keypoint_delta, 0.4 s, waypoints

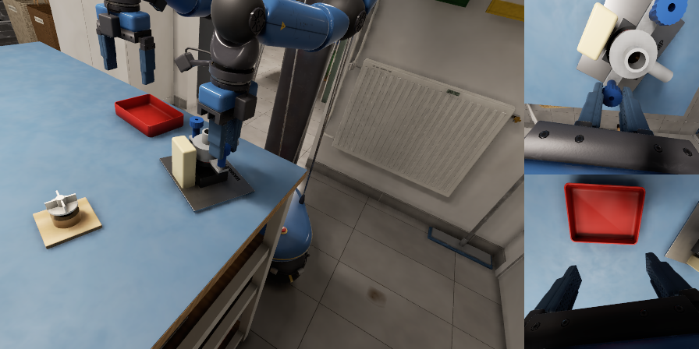R -252 268 654, 0 100 0, 91 0 -42, 94. L -19 304 460, 0 100 0, 58 0 81, 27. Base. Camera 418, 11 61 79, 98 -17 0

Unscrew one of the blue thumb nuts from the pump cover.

R500500501 L500498500461501499538501502
